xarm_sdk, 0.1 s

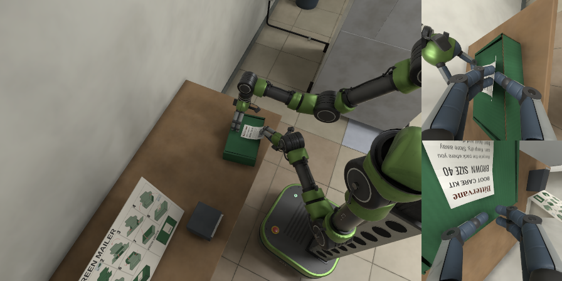R 573 8 900, -17 68 -72, -19 69 70, 12, tips 0 -15 145, 12 15 146, -12 14 146. L 451 -40 913, 81 -31 -49, -55 -11 -83, 0, tips 0 11 143, 12 -3 145, -12 -3 144. Base. Camera 254 632 2043, 29 -38 -88, -81 -58 -1
right.set_servo_cartesian([573.2, 8.3, 899.9, 135.8, 0.4, -165.2])
right.set_gripper_position(81)
right.move_thumb(0.0, -14.7, 144.8)
right.move_index(11.5, 14.6, 146.4)
right.move_middle(-11.5, 14.0, 146.4)
left.set_servo_cartesian([450.9, -40.3, 913.3, -120.7, -15.3, -102.2])
left.set_gripper_position(0)
left.move_thumb(0.0, 11.1, 143.1)
left.move_index(11.5, -2.7, 144.8)
left.move_middle(-11.5, -2.8, 144.4)
base.move(0.0, 0.0, 0.0)

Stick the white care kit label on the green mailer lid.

right.set_servo_cartesian([572.0, 5.6, 888.9, 135.9, -0.2, -165.3])
right.set_gripper_position(307)
right.move_thumb(0.0, -47.9, 148.8)
right.move_index(11.5, 15.0, 146.4)
right.move_middle(-11.5, 14.4, 146.5)
left.set_servo_cartesian([452.2, -40.0, 914.8, -120.4, -14.9, -102.0])
left.move_thumb(0.0, 6.4, 141.1)
left.move_index(11.5, 1.1, 143.2)
left.move_middle(-11.5, 1.4, 142.6)
base.move(-0.1, 0.0, 0.0)
